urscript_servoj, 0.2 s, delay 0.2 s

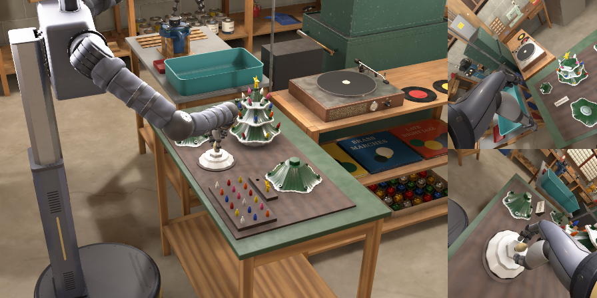R joints 46 32 -70 76 89 -54 -61, 510 -99 879, 0 -1 -100, 4 100 -1, 30, tips 15 24 124, 24 69 125, 7 70 125, -10 40 66, -21 39 59. L joints 83 54 -52 115 68 -100 51, 520 241 1308, 0 0 -100, -100 0 0, 96, tips 15 12 123, 21 -106 124, 4 -106 125, -13 -107 122, -28 -104 102. Torso joints 854. Base. Camera -143 -1928 2037, 30 80 -52, 94 -35 -1
servoj([0.8105, 0.5638, -1.2211, 1.3195, 1.5495, -0.9402, -1.0663]) # right
rq_move(174) # right
set_thumb([0.015, 0.024, 0.124]) # right
set_index([0.024, 0.069, 0.125]) # right
set_middle([0.007, 0.070, 0.125]) # right
set_ring([-0.010, 0.040, 0.066]) # right
set_little([-0.021, 0.039, 0.059]) # right
servoj([1.4455, 0.9372, -0.9034, 2.0075, 1.1822, -1.7492, 0.8858]) # left
rq_move(0) # left
set_thumb([0.015, 0.012, 0.123]) # left
set_index([0.021, -0.106, 0.124]) # left
set_middle([0.004, -0.106, 0.125]) # left
set_ring([-0.013, -0.107, 0.122]) # left
set_little([-0.028, -0.104, 0.102]) # left
set_torso([0.854])
set_base([0.000, 0.000, 0.0000])

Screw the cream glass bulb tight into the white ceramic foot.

servoj([0.9564, 0.3120, -1.2692, 0.8947, 1.6884, -1.4454, -1.8908]) # right
set_thumb([0.016, 0.024, 0.124]) # right
servoj([1.4452, 0.9381, -0.9028, 2.0082, 1.1833, -1.7491, 0.8860]) # left
set_base([0.000, 0.000, 0.0005])
